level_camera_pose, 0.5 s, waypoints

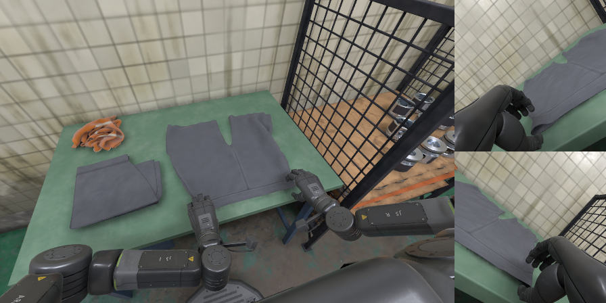R 232 622 374, -15 86 49, -25 -52 82, 40, tips 15 19 124, 21 74 125, 4 74 125, -13 75 121, -27 77 109. L -68 622 284, -15 86 49, 24 52 -82, 40, tips 15 -19 124, 21 -75 125, 4 -74 125, -13 -74 122, -28 -76 109. Base. Head -17 49. Camera 1483, 0 75 66, 100 0 0
R558655344485586549475448582040t500500500i500500500m500500500r500500500l500500500 L483655321485586549524552418040t500500500i500500500m500500500r500500500l500500500 B500500500 E500500

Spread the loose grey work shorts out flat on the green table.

R559645340488591539474459587040 L484645317488591540526542413041 E500499
